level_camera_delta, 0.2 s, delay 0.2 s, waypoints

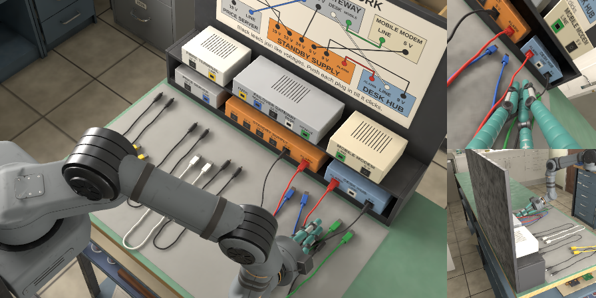R 272 1235 699, 60 34 73, 22 -94 26, 10. Base. Camera 1257, 3 80 60, 100 -4 0

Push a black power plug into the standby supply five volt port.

R498502499500498500509 B500500500
